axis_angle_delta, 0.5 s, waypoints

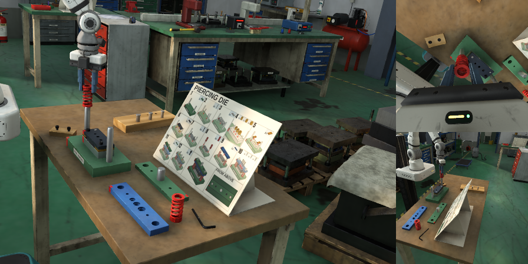R 393 -43 218, 0 1 -100, 78 -63 0, 34. Base. Camera 40 -1428 652, 47 80 -37, 88 -46 11

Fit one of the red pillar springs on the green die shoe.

position: 0.0 0.0 -1.0; gripper: 0.1
base: 0.0 0.0 0.0
